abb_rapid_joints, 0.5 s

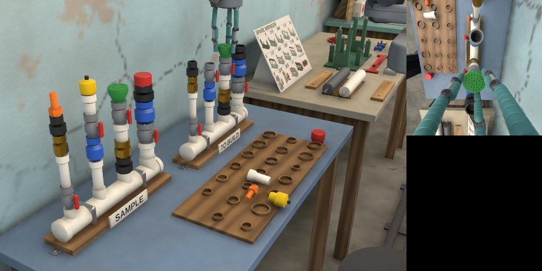R joints -6 -10 52 59 -22 81 38, 674 156 1097, 1 2 -100, 71 71 2, 52. Torso joints 914. Base. Camera -55 1526 1504, 46 -78 -43, -86 -51 0
MoveAbsJ [-6.4,-9.9,52.0,58.8,-22.4,81.0,37.9], vmax, fine, tool0;
g_MoveTo 51.7;
Set_torso [913.7];
Set_base [0.0,0.0,0.0];

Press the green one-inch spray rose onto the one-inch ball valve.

MoveAbsJ [-6.5,-9.8,52.2,58.7,-22.7,81.6,37.6], vmax, fine, tool0;
g_MoveTo 42.6;
Set_torso [912.4];
Set_base [0.0,0.2,0.0];
